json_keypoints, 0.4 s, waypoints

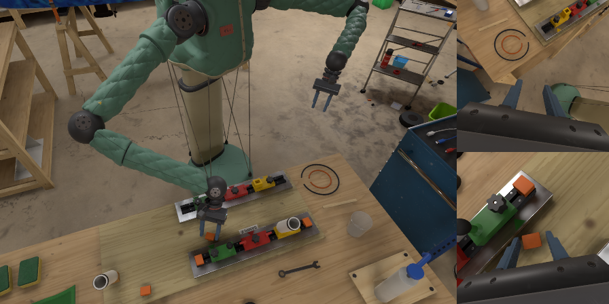R 657 -598 36, 28 -44 -85, -84 -54 0, 52. L 603 118 238, 16 -48 -87, -95 -32 0, 42. Base. Camera 1075 -865 1124, -48 43 -76, 67 74 -1
{"right": {"points": [623.2, -544.9, 138.0, 687.3, -578.7, 35.9, 626.8, -617.2, 35.8]}, "left": {"points": [583.9, 175.3, 341.4, 573.6, 108.4, 237.6, 632.7, 128.2, 237.6]}, "base": [0.0, 0.0, 0.000]}

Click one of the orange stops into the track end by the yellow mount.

{"right": {"points": [623.4, -544.4, 137.8, 675.9, -585.9, 35.7, 638.2, -609.9, 35.8]}, "left": {"points": [584.1, 175.1, 341.3, 573.8, 108.1, 237.5, 632.9, 127.9, 237.5]}}
